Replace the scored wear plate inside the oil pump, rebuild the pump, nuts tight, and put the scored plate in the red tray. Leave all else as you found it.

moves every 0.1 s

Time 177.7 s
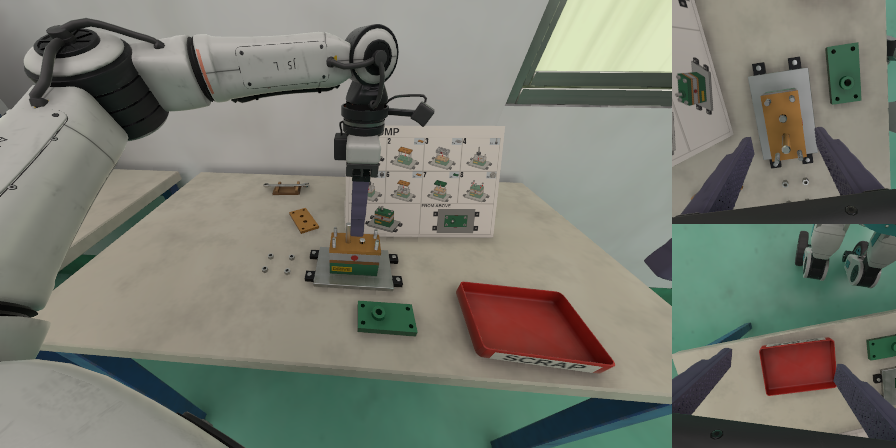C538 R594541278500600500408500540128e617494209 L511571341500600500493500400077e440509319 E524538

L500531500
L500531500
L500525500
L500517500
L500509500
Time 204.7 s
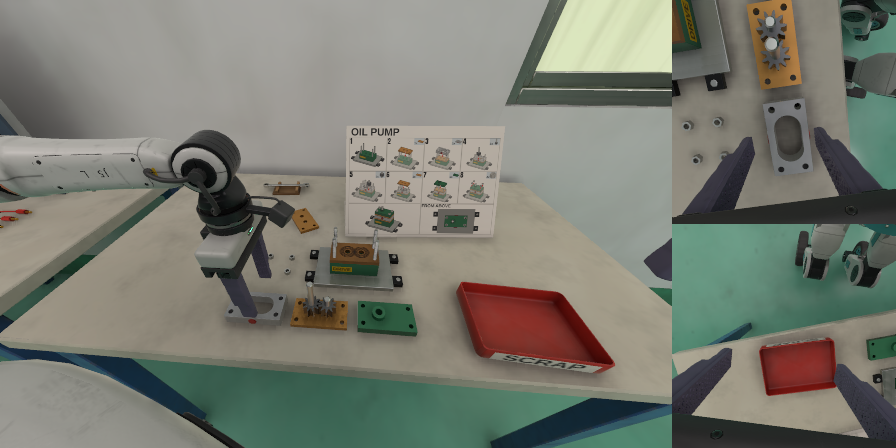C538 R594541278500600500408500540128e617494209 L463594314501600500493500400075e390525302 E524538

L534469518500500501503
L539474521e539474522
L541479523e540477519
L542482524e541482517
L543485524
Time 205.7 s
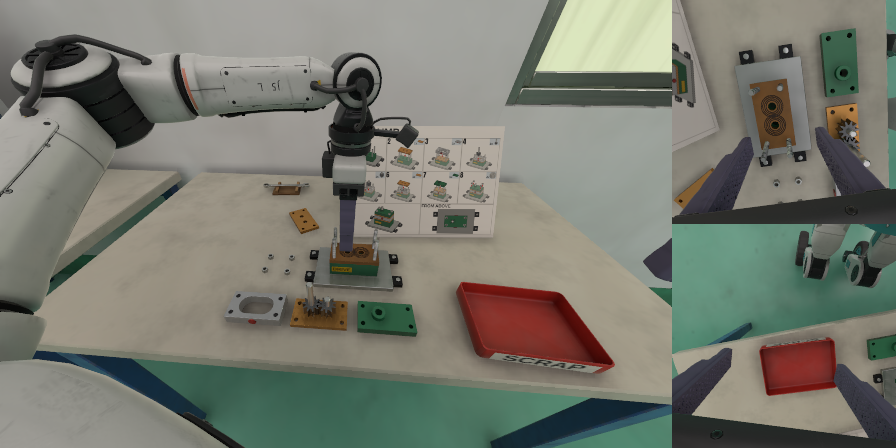C538 R594541278500600500408500540128e617494209 L508577339499600499493499400078e436511320 E524538

L513517508
L504512504
L501504502
hold
hold
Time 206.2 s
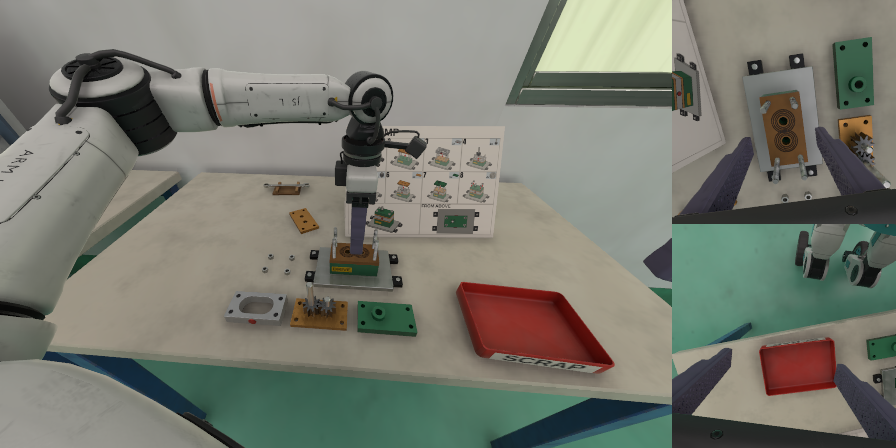C538 R594541278500600500408500540128e617494209 L512581341500600500493500400078e439513321 E524538

L499510500
L499519500e499504501
L500523500
L501521500
L500518500
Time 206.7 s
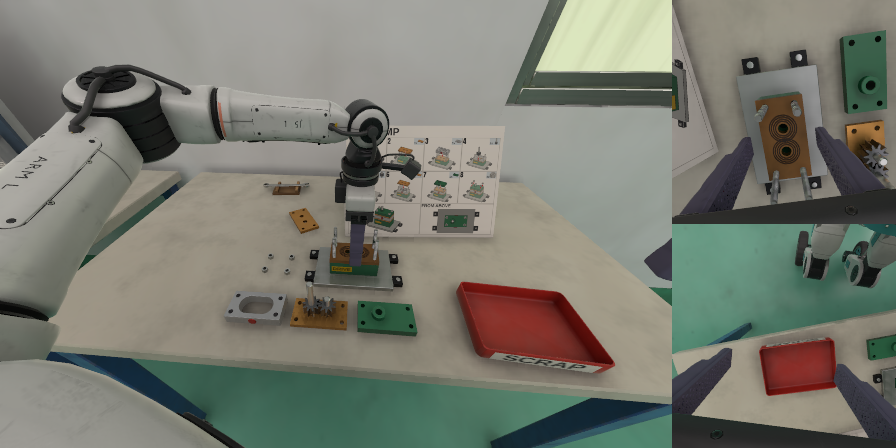C538 R594541278500600500408500540128e617494209 L512591341500600500493500400078e439516322 E524538

L499513500
L500507500
L500502500
hold
L500500500500500500460
L500500500500500500460
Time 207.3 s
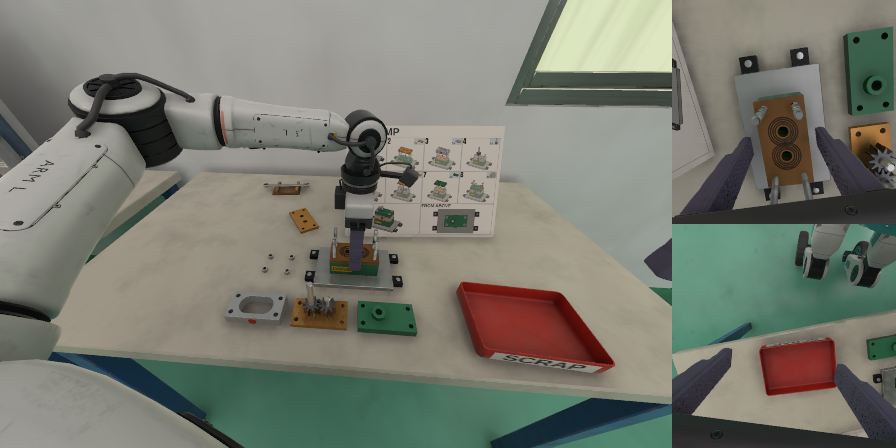C538 R594541278500600500408500540128e617494209 L512594341500600500493500400078e439518322 E524538

L500500500500500500460
L500500500500500500460
L500500500500500500460
L500500500500500500490
L500500500500500500490
L500500500500500500490
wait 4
L500487500
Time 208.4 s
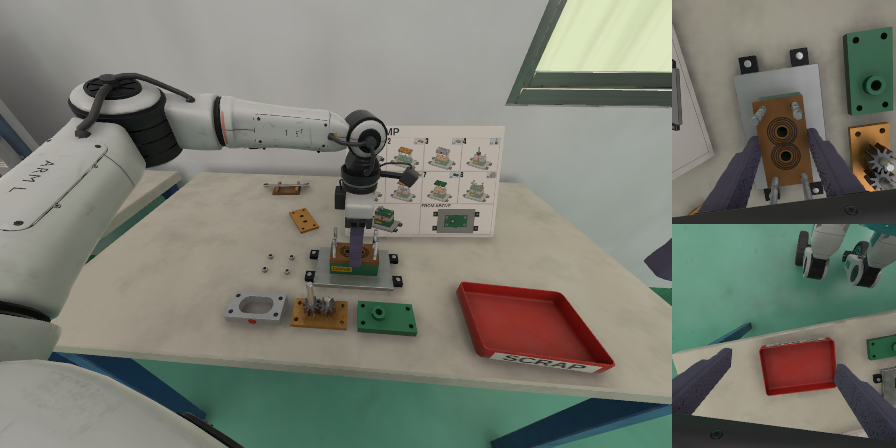C538 R594541278500600500408500540128e617494209 L512594341500600500493500400058e439518322 E524538

L500475500
L501466501
L500464500
L500465501
L497469502
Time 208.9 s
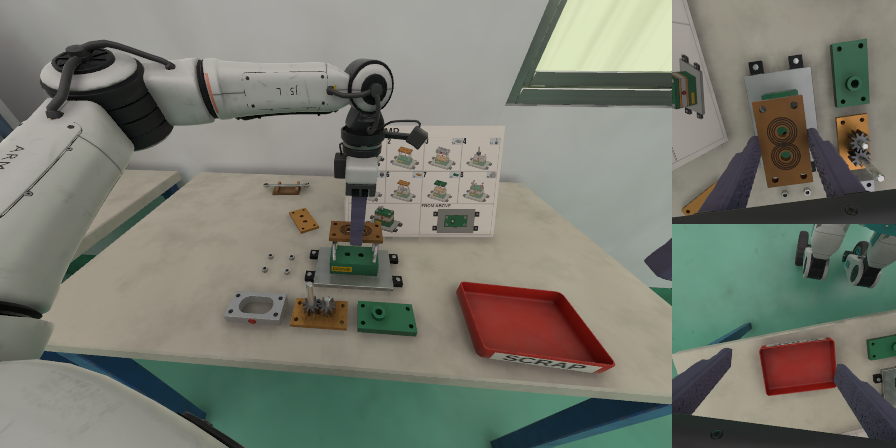C538 R594541278500600500408500540128e617493209 L512578341500600500493500400058e439512320 E524538

L485478507
L473488513
L461497519e469501496
L454503521
L453507522
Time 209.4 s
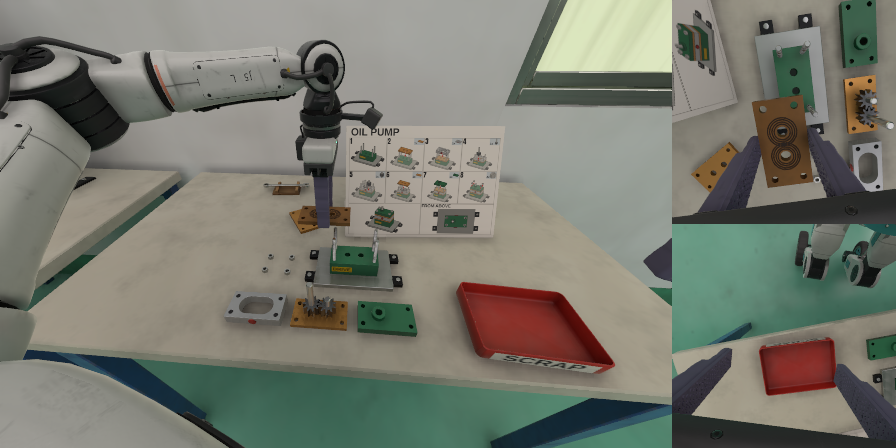C538 R594541278500600500408500540128e617494209 L492573350501600500493500400058e426511318 E524538

L453511522
L453513522
L454513522
L454514522e476510492
L455515521e478508491
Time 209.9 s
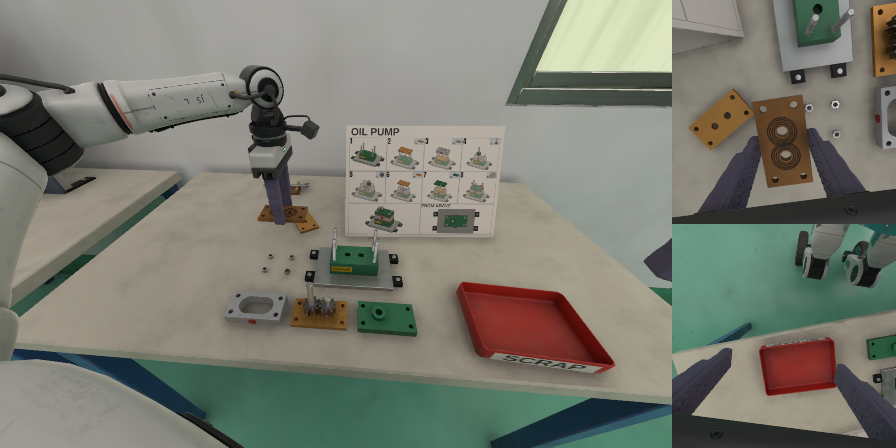C538 R594541278500600500408500540128e617494209 L466582362500600500493500400058e410518315 E524538

L456516521
L456518522
L456520521
L457521520
L462522518
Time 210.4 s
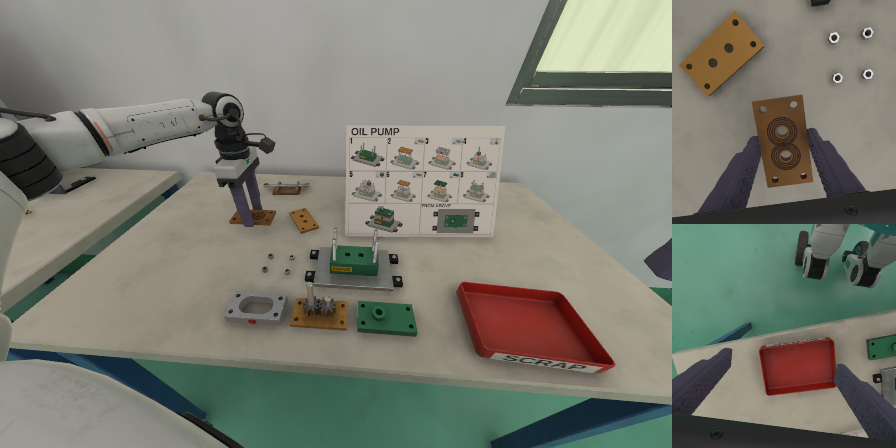C538 R594541278500600500408500540128e617494209 L442593374500600500493500400058e402525311 E524538

L468522515
L477520511
L485518507
L493510503
hold
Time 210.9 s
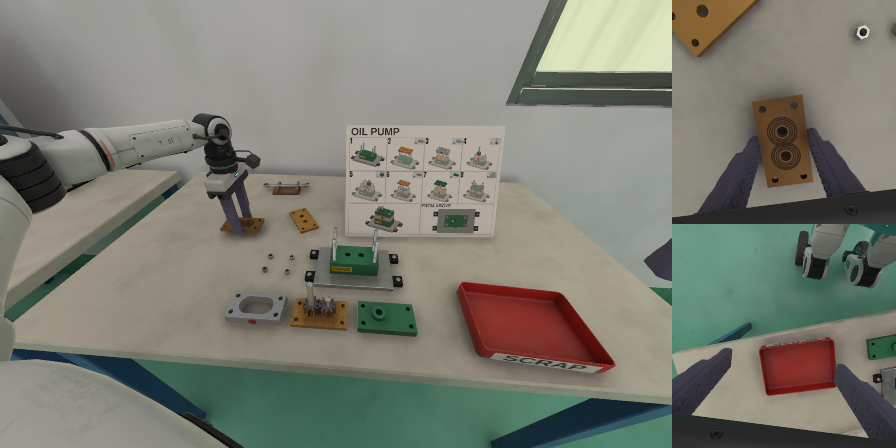C538 R594541278500600500408500540128e617494209 L433603378500600500493500400058e400530311 E524538

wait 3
L501498500
hold
L501498500
hold
hold
L500506499
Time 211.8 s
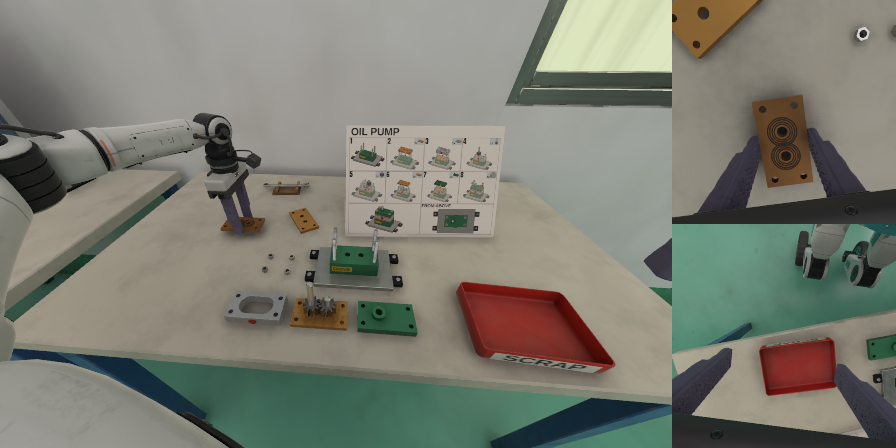C538 R594541278500600500408500540128e617493209 L433603379500600500493500400058e400530311 E524538

L500514499500500500516
L500511499
hold
hold
hold
hold
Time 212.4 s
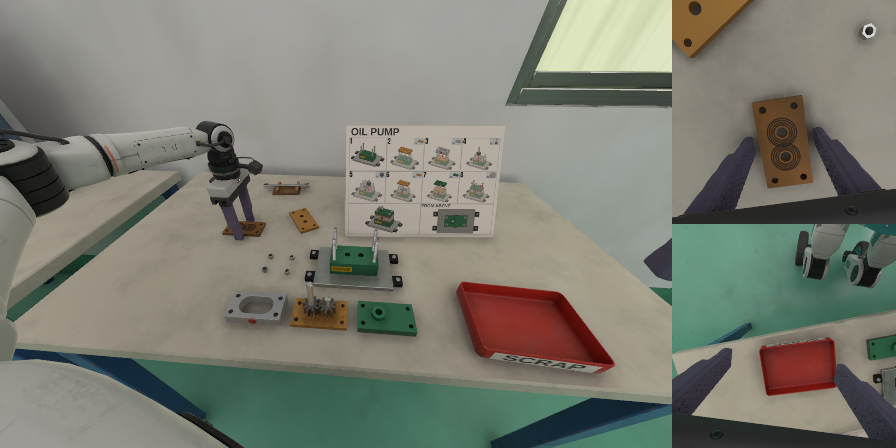C538 R594541278500600500408500540128e617494209 L433607378500600500493500400074e400531311 E524538

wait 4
L499500500
hold
hold
hold
L500489500e500493499
L503479501500503500500
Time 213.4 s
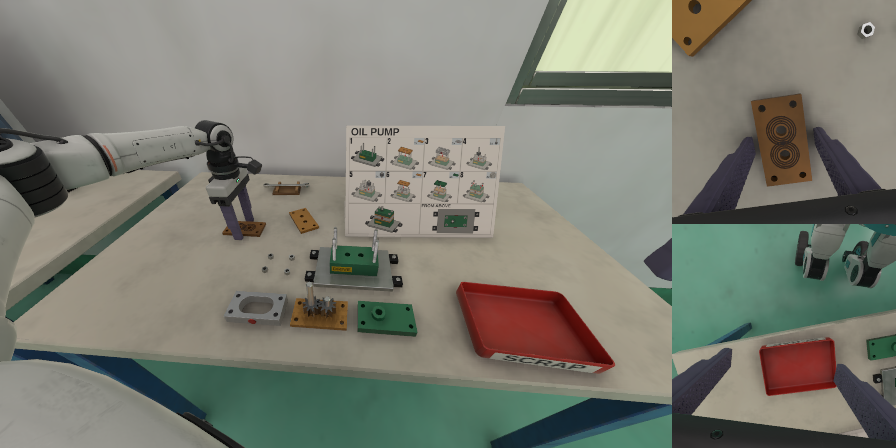C538 R594541278500600500408500540128e617494209 L433605378500600500493500400074e400530311 E524538

L514478503500511500500
L525483506500519500503
L538488510500526500500
L547493512500531500500
L550497513500532500500
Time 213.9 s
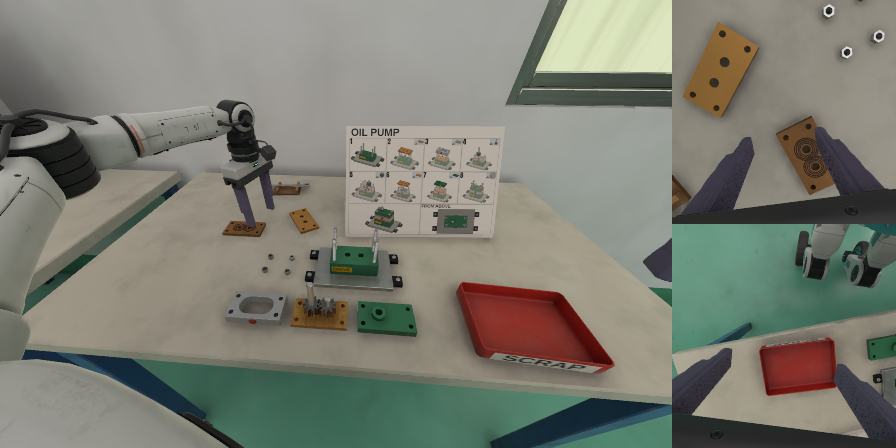C538 R594541278500600500408500540128e617494209 L446597382500600500460500408077e412527317 E524538

L550501512500532500500
L546505511501530500500
L540508510501527500500
L530511508501522500500
L520513505501516500500
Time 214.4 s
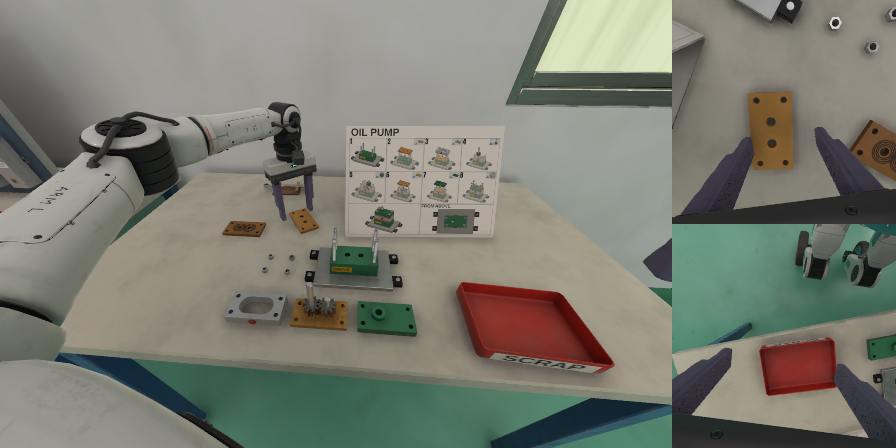C538 R594541278500600500408500540128e617494209 L472600388500600500415500447077e433530324 E524538

L509508503500508500500
L503502502
hold
L500500500501500500500
hold
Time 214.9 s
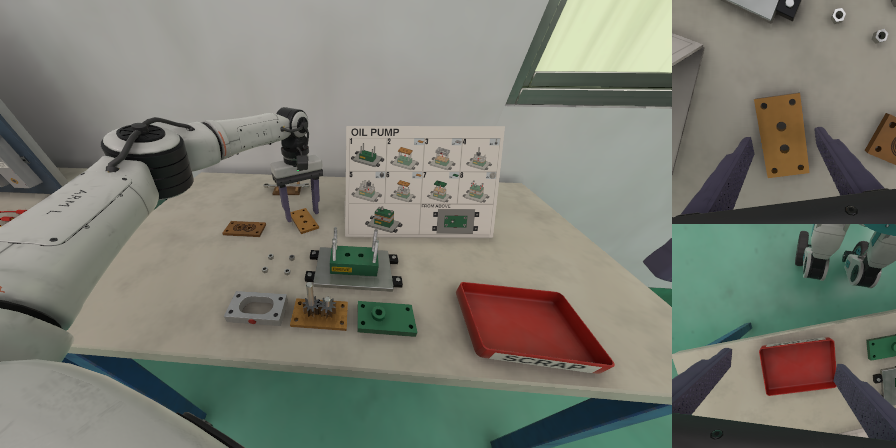C538 R594541278500600500408500540128e617494209 L475602389500600500412500453077e436531325 E524538

L499500500
L500501500
L501506500
L501510500500501500500
L501511500
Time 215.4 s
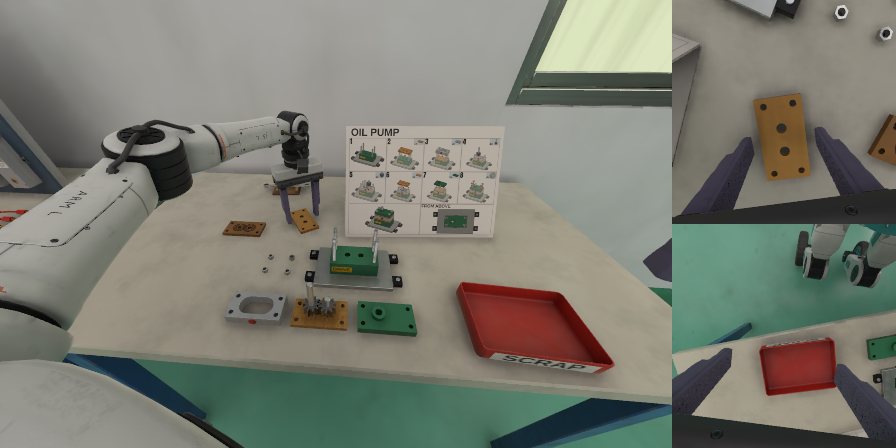C538 R594541278500600500408500540128e617494209 L475604389500600500411500454077e436532325 E524538

L500508500
L500505500
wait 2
L500500500500500500460
L500500500500500500460
L500500500500500500460
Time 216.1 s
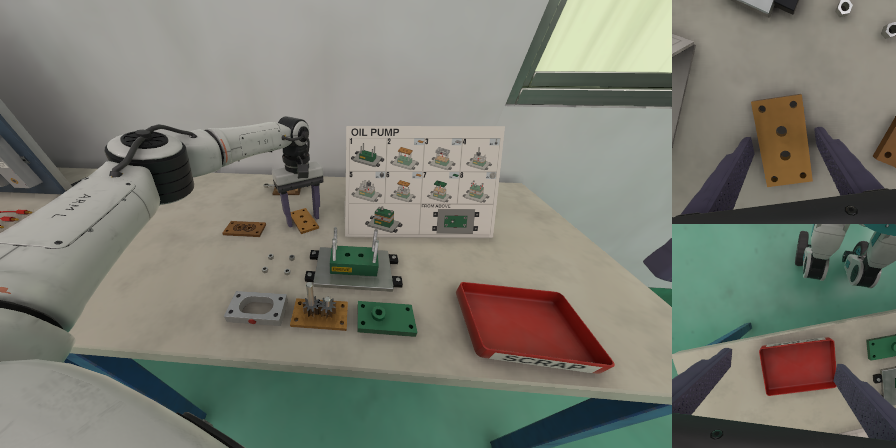C538 R594541278500600500408500540128e617494209 L475607389500600500411500454077e436533325 E524538

hold
L500499500500500500460
L500499500500500500490
L500498500499500500490
L500492500500500500490
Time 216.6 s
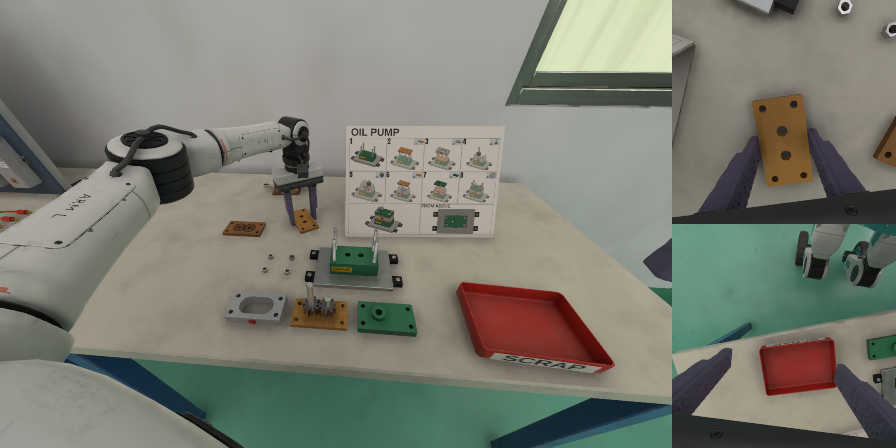C538 R594541278500600500408500540128e617494209 L475607389500600500411500454058e437533325 E524538

L500485500500500500500
L500480500
L501481500
L501488500
L500495500
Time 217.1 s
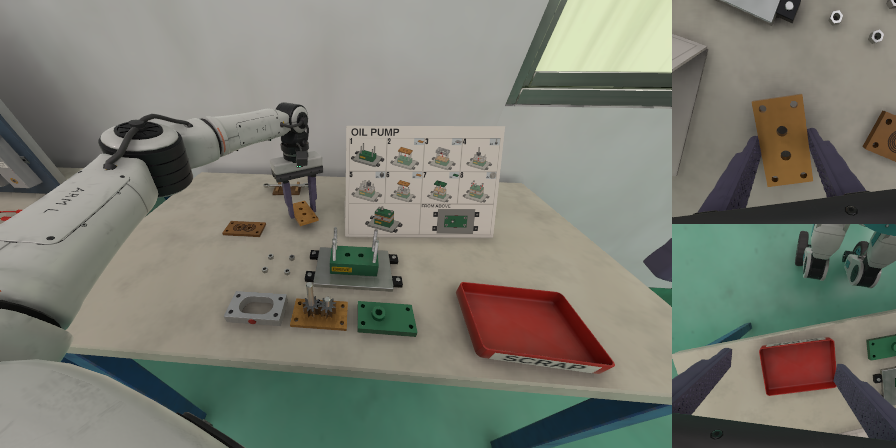C538 R594541278500600500408500540128e617494209 L475599389500600500411500454058e437530324 E524538

hold
hold
L503485496500494500500
L507472491500488500500
L515465481501483500500e492477495
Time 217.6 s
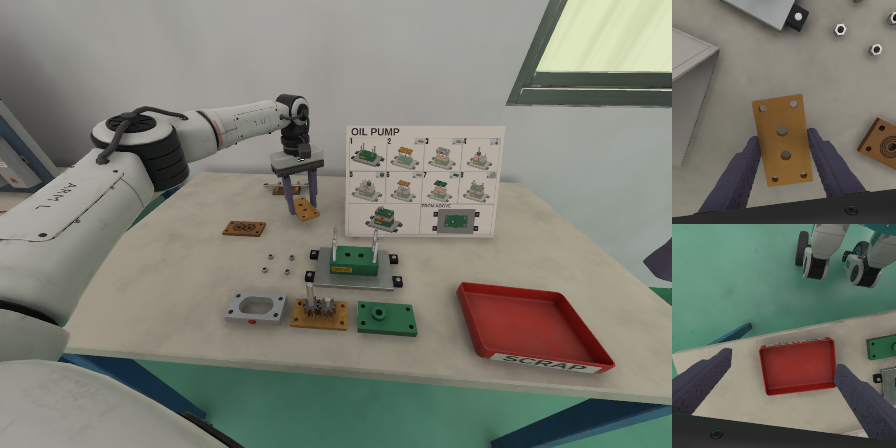C538 R594541278500600500408500540128e617494209 L477593387500600500416500446058e436527324 E524538

L521465471500480500500
L526468465500478499500
L529473461499478499500
L530478459499478500500
L531481459499478500500
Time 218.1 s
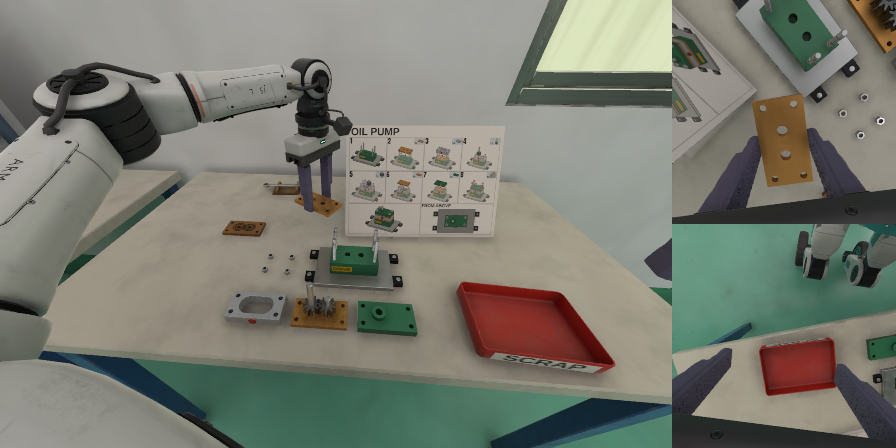C538 R594541278500600500408500540128e617493209 L491578368500600501445501417058e432516321 E524538

L532484458499478500500
L532487458500478499500e509484496
L530491460500479499500e510485496
L527495464499481500500e512488496
L521501472499485500500e511494498
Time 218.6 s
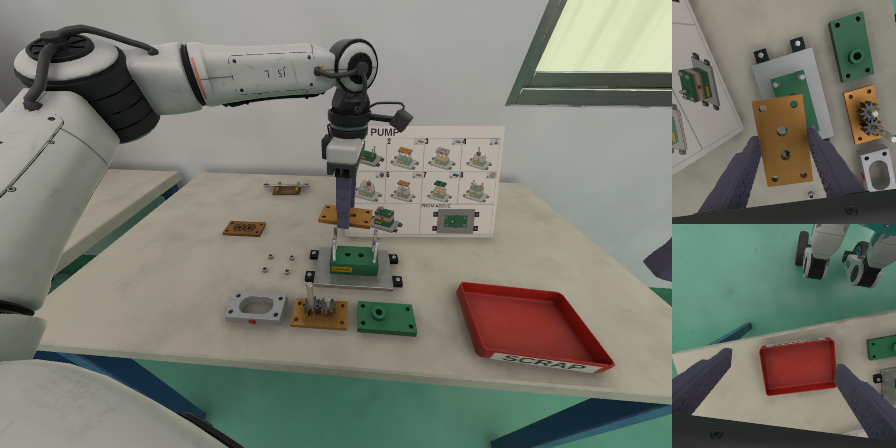C538 R594541278500600500408500540128e617494209 L508572346500600501482501402058e438508319 E524538

L514506481500489500500
L507504490500493499500
hold
hold
L500499500
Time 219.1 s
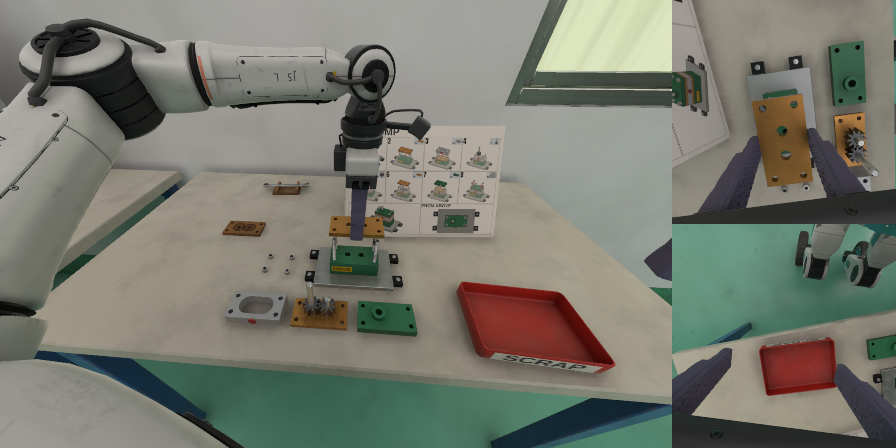C538 R594541278500600500408500540128e617493209 L512574341500600501493501400058e439508319 E524538

L500500500
L500504500
L500509500499501501500
L500512500
L500511500500500500500
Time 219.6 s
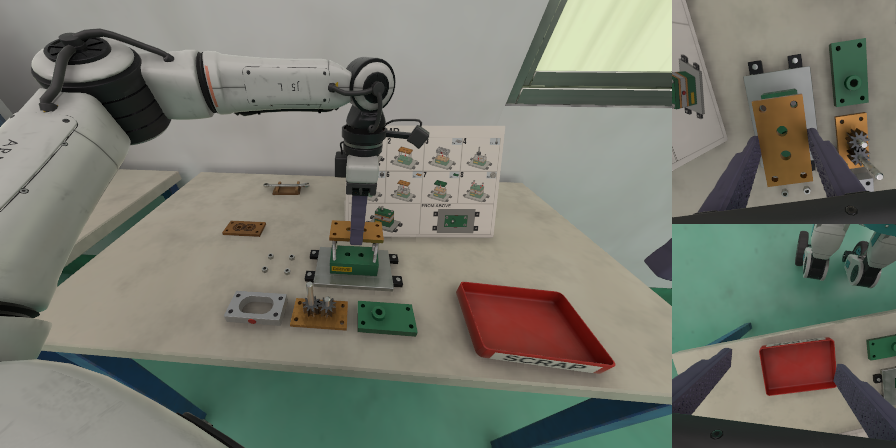C538 R594541278500600500408500540128e617493209 L512578341500600500492499400058e440510320 E524538

hold
L500502500
hold
hold
hold
hold
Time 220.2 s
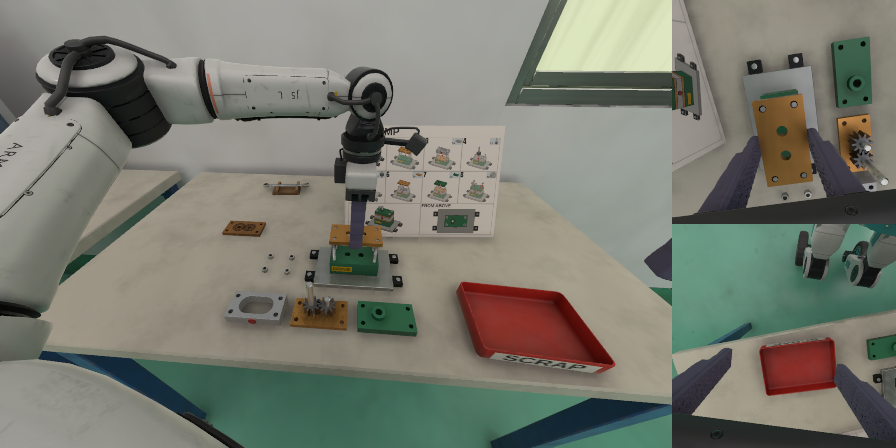C538 R594541278500600500408500540128e617493209 L511580341500600500493500400058e439511320 E524538

L500508500
L500519500
L500525500
L500524500
L500519500
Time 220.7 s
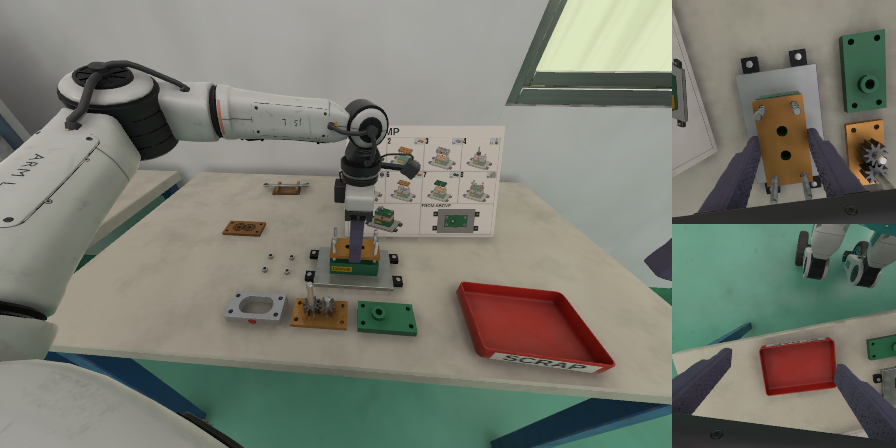C538 R594541278500600500408500540128e617493209 L511591341500600500493500400058e439515321 E524538

L500514500500500500516
L500507500
L500501500
L500501500
hold
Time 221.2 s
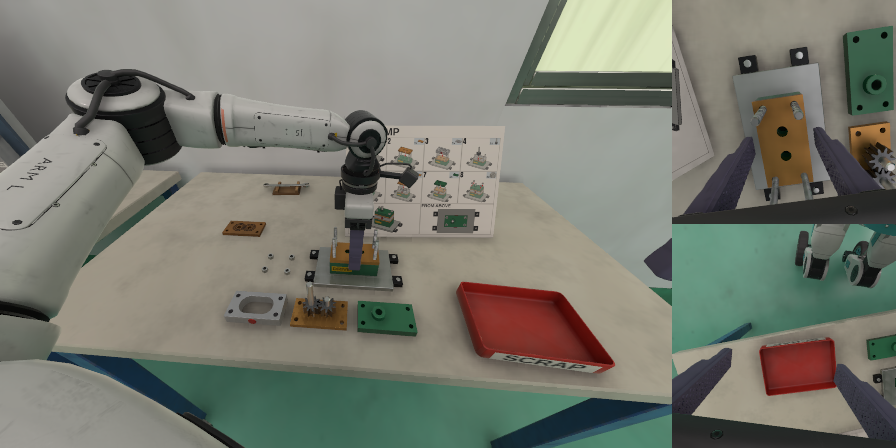C538 R594541278500600500408500540128e617493209 L512594341500600500493500400074e440517322 E524538

hold
hold
L500488500
L500476500
L498467498e497483494
L493464496500500500504
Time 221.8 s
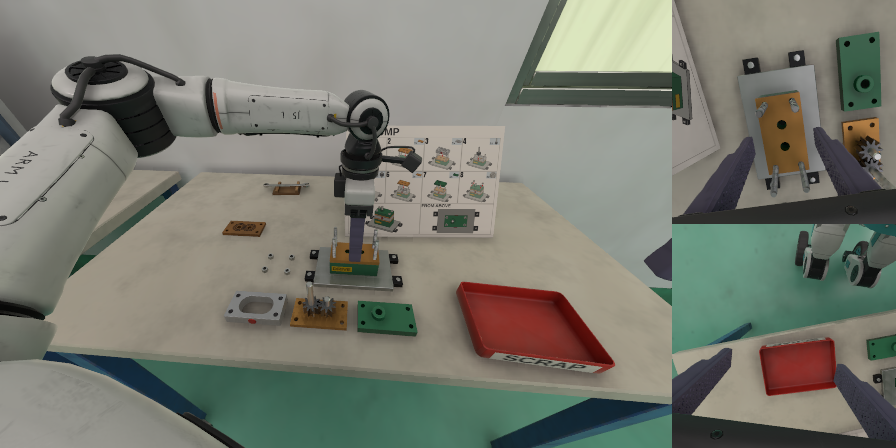C538 R594541278500600500408500540128e617494209 L511587341500600500493500400074e439513321 E524538

L483468491
L473477485
L464489480
L459500478
L459508477
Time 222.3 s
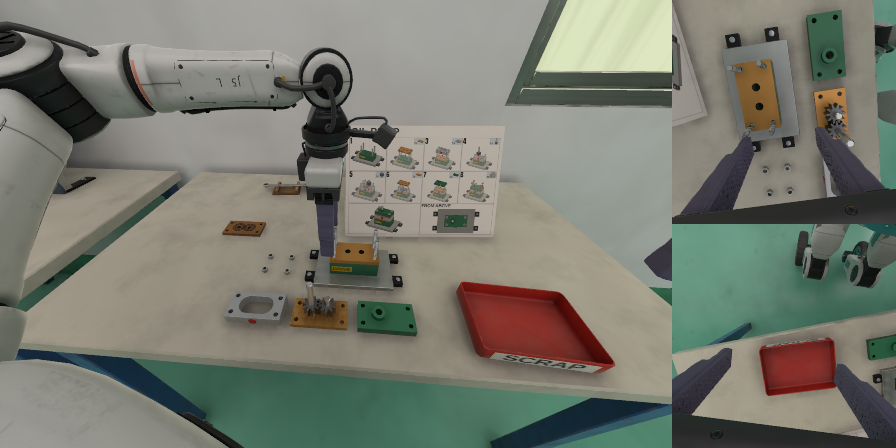C538 R594541278500600500408500540128e617494209 L495575332501600501493501400078e421509316 E524538

L459513477e459508487
L460518478e461512486
L461521479e463517485
L462523479e464519483
L464524480e466519481
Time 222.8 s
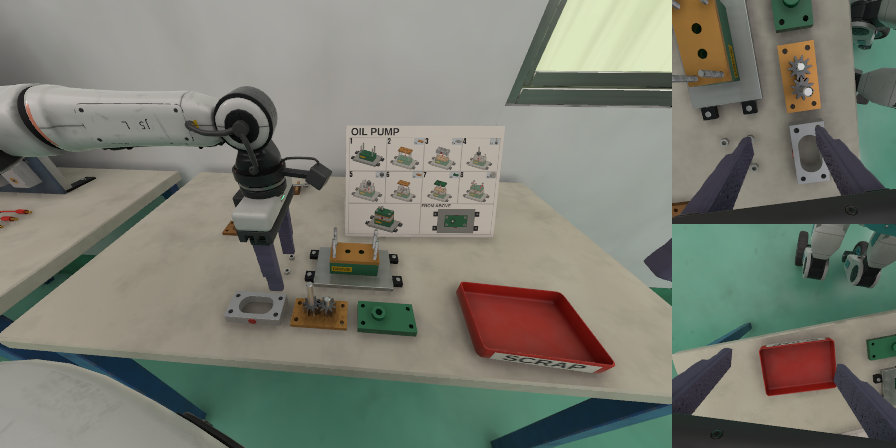C538 R594541278500600500408500540128e617494209 L474585320501600501493501400078e399517307 E524538

L469525483
L475524486
L482522490
L489519493
L495511497
